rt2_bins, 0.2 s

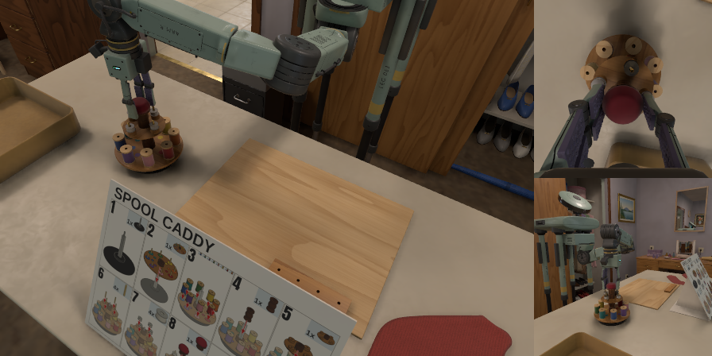R 695 -291 166, 0 0 -100, 97 26 0, 48. Base. Camera 1168 325 709, -60 -32 -73, -52 85 5

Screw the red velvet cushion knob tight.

0 128 128 129 128 128 95 164 128 128 128
